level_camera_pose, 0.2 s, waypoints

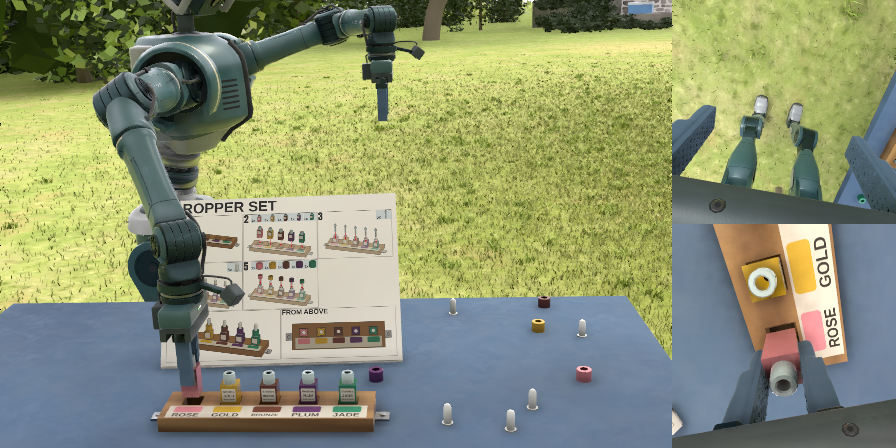R -247 545 1223, 1 100 0, -9 0 -100, 25. L 98 262 2006, 0 100 0, -8 0 -100, 110. Base. Camera 612, -1 25 97, 100 4 0
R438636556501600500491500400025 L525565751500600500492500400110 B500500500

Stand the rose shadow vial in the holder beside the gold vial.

R438636556501600500491500400016
